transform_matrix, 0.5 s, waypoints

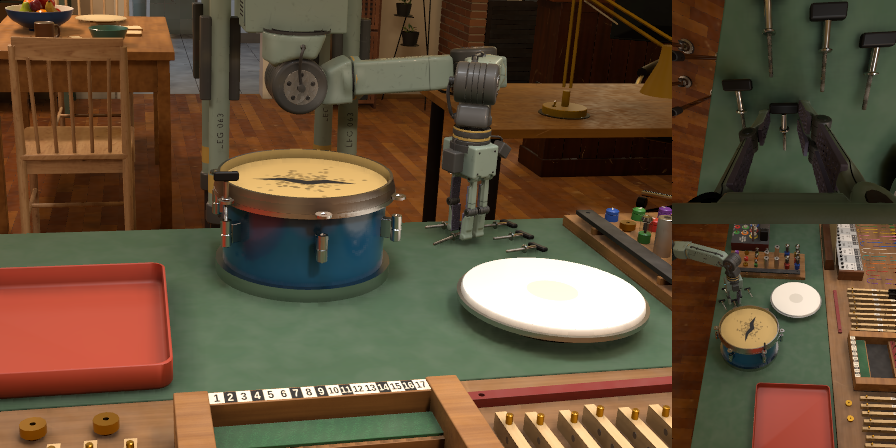R 592 236 29, 0 0 -100, 93 36 0, 35. Base. Camera 2029 -320 554, -92 21 -33, 21 98 4
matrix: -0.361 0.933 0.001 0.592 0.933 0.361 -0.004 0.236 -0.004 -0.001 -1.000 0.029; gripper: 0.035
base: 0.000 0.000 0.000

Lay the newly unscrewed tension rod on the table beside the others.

matrix: -0.369 0.930 0.001 0.591 0.930 0.369 -0.004 0.238 -0.005 0.000 -1.000 0.019; gripper: 0.047
